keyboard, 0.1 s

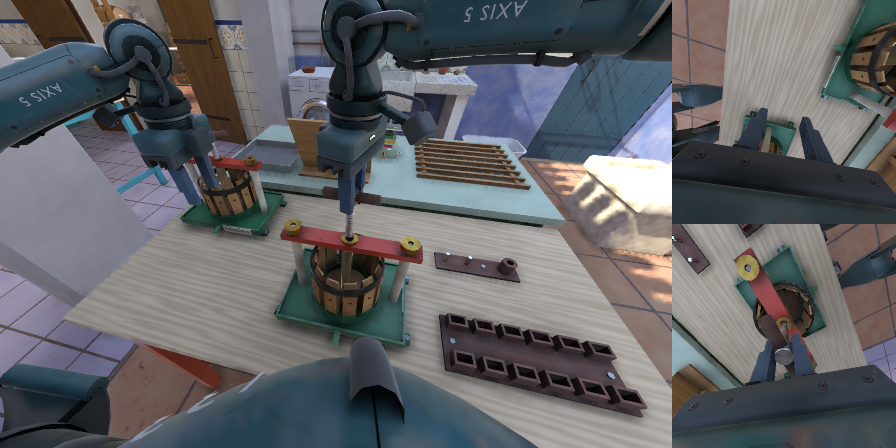R 25 217 287, 1 100 -1, -50 -1 -87, 22. L -253 241 354, -2 100 -1, 15 1 99, 46. Base. Head 7 43. Camera 509, 0 68 73, 100 0 0

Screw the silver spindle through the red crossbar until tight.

R> f2 x22
